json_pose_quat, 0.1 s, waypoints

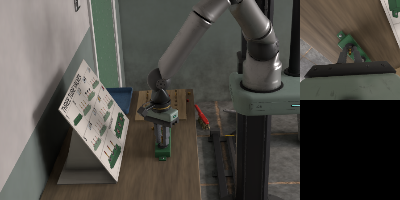R 340 -376 47, 0 0 -100, -56 -83 0, 19. Base. Camera 1824 -294 893, -90 -7 -42, -5 100 -6
{"arm": {"position": [0.340, -0.376, 0.047], "rotation": [0.000, -0.955, 0.296, 0.000], "gripper": 0.019}, "base": [0.000, 0.000, 0.000]}

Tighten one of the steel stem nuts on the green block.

{"arm": {"rotation": [0.000, -0.987, -0.162, 0.000]}}
